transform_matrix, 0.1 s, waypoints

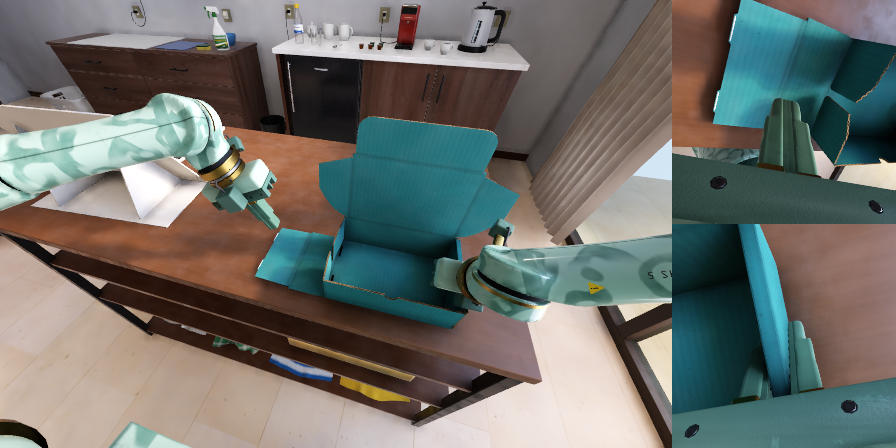R 509 -125 26, 53 3 -85, 1 -100 -2, 9. L 488 237 111, 13 -38 -92, 13 -91 40, 0. Base. Head 16 46. Camera 197 22 453, 67 19 -72, 28 -96 0
right matrix: 0.849 0.012 0.528 0.509 -0.003 -1.000 0.027 -0.125 0.528 -0.025 -0.849 0.026; gripper: 0.009
left matrix: 0.984 0.126 0.126 0.488 0.165 -0.909 -0.382 0.237 0.067 0.397 -0.916 0.111; gripper: 0.000
base: 0.000 0.000 0.000
head: 0.279 0.800

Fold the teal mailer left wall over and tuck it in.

right matrix: 0.847 0.007 0.531 0.510 -0.011 -0.999 0.030 -0.125 0.531 -0.031 -0.847 0.025; gripper: 0.000
left matrix: 0.972 0.226 0.067 0.490 0.231 -0.850 -0.473 0.261 -0.050 0.475 -0.879 0.098
head: 0.280 0.790
